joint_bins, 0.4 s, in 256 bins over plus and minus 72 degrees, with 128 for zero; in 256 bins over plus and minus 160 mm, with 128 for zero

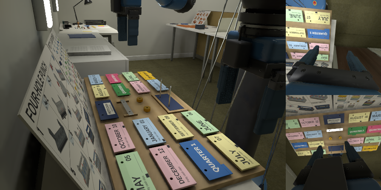R joints -29 21 94 0 -115 24, 489 12 270, 0 0 -100, 10 -100 0, 73. L joints 31 5 106 0 -111 -37, 403 410 214, 0 0 -100, 11 99 0, 90. Torso joints 788. Base. Camera 666 635 372, -32 -85 -41, -94 34 3

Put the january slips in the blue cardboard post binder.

133 106 146 129 131 85 193 105 124 125 128 134 108 193 128 128 128 128
